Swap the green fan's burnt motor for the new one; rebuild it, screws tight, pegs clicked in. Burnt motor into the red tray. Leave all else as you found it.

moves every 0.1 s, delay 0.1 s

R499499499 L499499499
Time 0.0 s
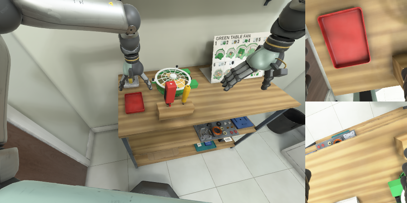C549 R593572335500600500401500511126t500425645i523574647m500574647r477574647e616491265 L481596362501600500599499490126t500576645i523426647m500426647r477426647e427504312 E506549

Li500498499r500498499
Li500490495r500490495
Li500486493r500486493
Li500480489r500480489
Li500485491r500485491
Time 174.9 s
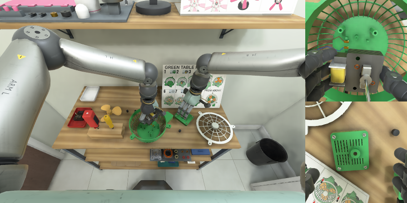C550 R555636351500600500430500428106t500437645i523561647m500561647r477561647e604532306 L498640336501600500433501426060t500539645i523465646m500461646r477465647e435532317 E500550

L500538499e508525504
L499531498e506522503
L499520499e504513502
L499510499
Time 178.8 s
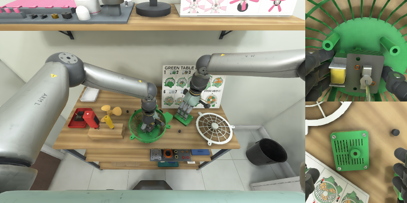C550 R555638351500600500430500428106t500437645i523561647m500561647r477561647e604533306 L498661336501600500433500425071t500545645i523458647m500456646r477458647e439546319 E500550

Lt500506500m500494500
Li500496500m500498500
hold
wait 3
R499510503 L499487499t500494500i500503500m500504500r500503500
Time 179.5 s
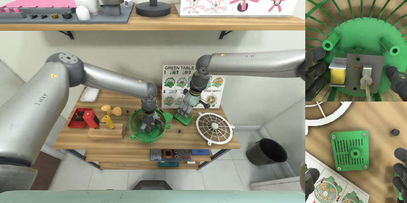C550 R555638351500600500430500428106t500437645i523561647m500561647r477561647e604533306 L498661336501600500433500425086t500552645i523450647m500449647r477450647e439546319 E500550

R499521506 L499472499t500493500i500507500m500507500r500507500
R499525507 L499459499i500510500m500510500r500510500e494472498
R499521506 L497451498500502500500t500493500i500505500m500505500r500505500e490465496
R499511502 L484450497500513500500t500494500i500505500m500505500r500505500
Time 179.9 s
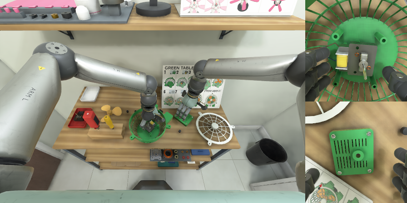C550 R555646354500600500430500428106t500437645i523561647m500561647r477561647e602537308 L498648336501600500433501426072t500547645i523457647m500457647r477457647e437539318 E500550

R499502499 L471457495500526500500t500501500i500502500m500502500r500502500
L460463494499536500500t500489499i500510499m500510499r500510499
L455467494499541500500t500498500i500502500m500502500r500502500e464467483
L453469494500542501500t500491499i500504500m500504500r500504500e465467479
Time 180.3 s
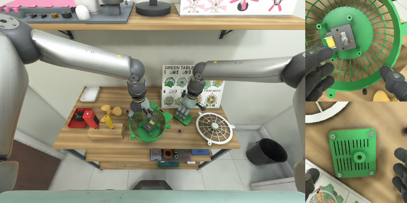C550 R555648354500600500430500428106t500437645i523561647m500561647r477561647e601539309 L482629334501600500406501467058t500539645i523463646m500463646r477464646e420520312 E500550

L453469494500543501500t500501500i500497500m500498500r500497500e464470476
L453470493499544501500i500498500m500498500e465475474
L453472493499545500500e461484473
L451477493499546500500r500499500e459494472
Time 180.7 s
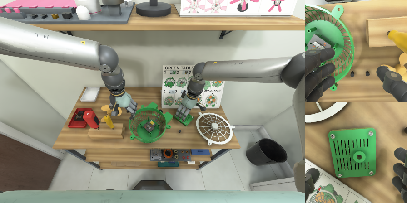C550 R555648354500600500430500428106t500437645i523561647m500561647r477561647e601539309 L465617332500600500403500523059t500539645i523462646m500462646r477462646e408510303 E500550

L449480493500546501500e461497471
L451483493500546501500e462504472
L451485493500547501500
L451486493500546501500
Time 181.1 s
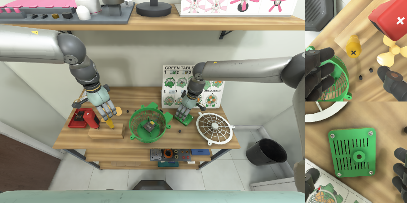C550 R555648354500600500430500428106t500437645i523561647m500561647r477561647e601539309 L441609329501600500446500584061t500540645i523461646m500461646r477461646e386510286 E500550

L454487493500544500500
L465494494499535500500
L475500496500526501500e490501487
L488502498500513501500
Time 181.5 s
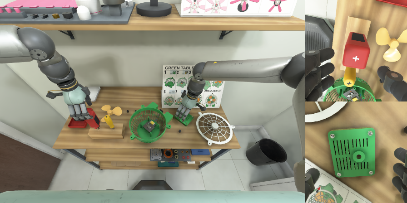C550 R556648354500600500430500428106t500437645i523561647m500561647r477561647e601539309 L425606327501600500496500600061t500540645i523461646m500461646r477461646e376511275 E500550

L497500499500505501500
hold
L501499498
R500501499
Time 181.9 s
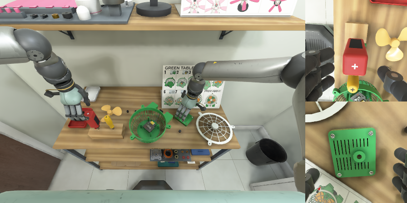C550 R555648354500600500430500428106t500437645i523561647m500561647r477561647e601539309 L423606327500600500500500600061t500540645i523461646m500461646r477461646e376511275 E500550

R500509499
R501518499500501500500
R501522500
R501522500
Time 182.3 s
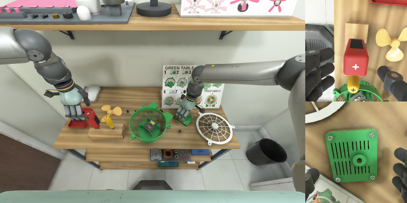C550 R556654355500600500430500429106t500437645i523561647m500561647r477561647e600542310 L423606327500600500500500600061t500540645i523461646m500461646r477461646e376511275 E500550

R501518499
R501514499
R500513498
R501512499
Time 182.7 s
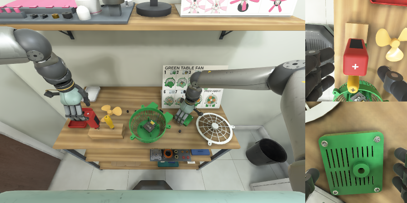C550 R556661355500600500430500429106t500437645i523561647m500561647r477561647e599547310 L423606327500600500500500600061t500540645i523461646m500461646r477461646e376511275 E500550

R501507499
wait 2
Rt500502500i500499500m500498500r500499500
Rt500505500i500496500m500495500r500495500
Rm500495500
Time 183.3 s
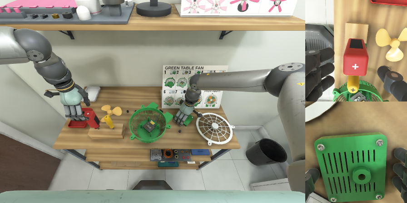C550 R556664355500600500430500429102t500439645i523560647m500559647r477560647e598549311 L423606327500600500500500600061t500540645i523461646m500461646r477461646e376511275 E500550

Rt500504500i500496500m500495500r500495500
Ri500496500m500495500r500495500
Rt500502500i500495500m500495500r500495500
Rt500503500i500495500m500495500r500495500
Rt500503500i500495500m500495500r500495500
Rt500504500i500495500m500495500r500495500
Rt500504500i500495500m500495500r500495500
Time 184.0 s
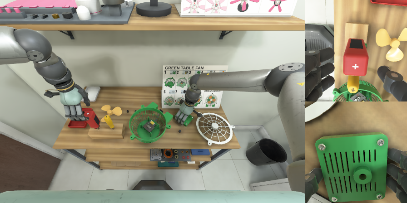C550 R556664355500600500430500429087t500444645i523549647m500549646r477549647e598549311 L423606327500600500500500600061t500540645i523461646m500461646r477461646e376511275 E500550

Rt500499500i500495500m500499500r500495500
Rt500499500i500499500r500501500
Rt500510500i500497500m500496500r500497500
Rt500521500i500493500m500491500r500493500
Rt500527499i500489500m500487500r500488500
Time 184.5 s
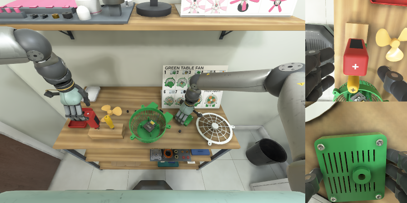C550 R556664355500600500430500429084t500446645i523548647m500548646r477548647e598549311 L423606327500600500500500600061t500540645i523461646m500461646r477461646e376511275 E500550

Rr500487500
Rt500526498i500486499m500484499r500485499
hold
Rm500485499
R500497499
R500487499
R501474499e503482499
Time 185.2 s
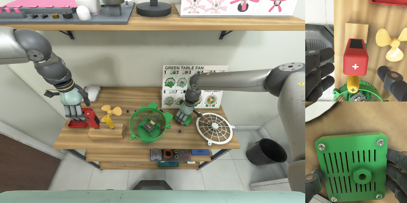C550 R556662354500600500430500429083t500446645i523547646m500547646r477547646e598548310 L423606327500600500500500600061t500540645i523461646m500461646r477461646e376511274 E500550

R501459499
R498450498
R486451494
R473459490500499500500
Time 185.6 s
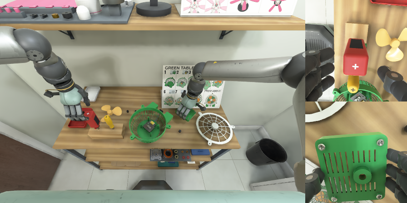C550 R555645354500600501429500429083t500446645i523547646m500547646r477547647e601539309 L423606327500600500500500600061t500540645i523461646m500461646r477461646e376511275 E500550

R459471486
R451484483499499500500e471492512
R447493481e465497514
R447497481500499500500e465501513
